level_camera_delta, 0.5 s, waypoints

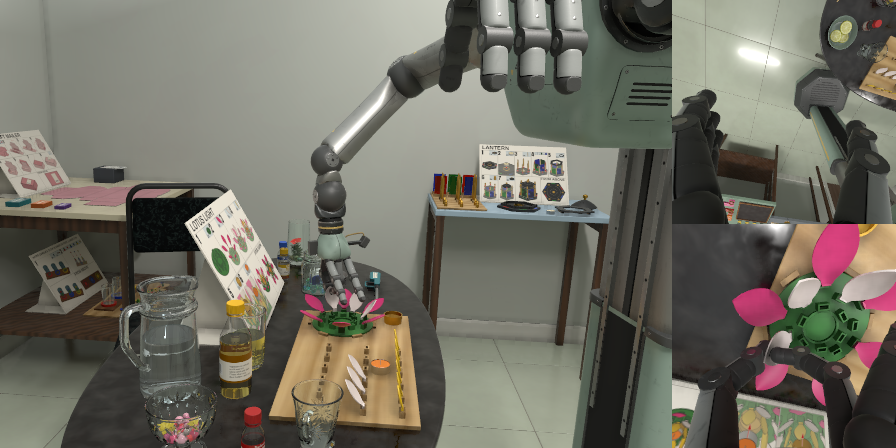R 9 462 1301, 7 100 -6, 43 -9 -90, 0, tips 0 -19 145, 23 101 130, 0 -5 134, -23 103 129. L 106 -20 427, 0 100 0, -13 0 99, 126, tips 0 76 145, 23 -74 147, 0 -74 147, -23 -74 147. Base. Camera 530, 1 22 98, 100 -3 0

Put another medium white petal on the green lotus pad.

R500503500500500500501t500495499i500501499m500502502r500500500 L500500500500500500500 B500500500
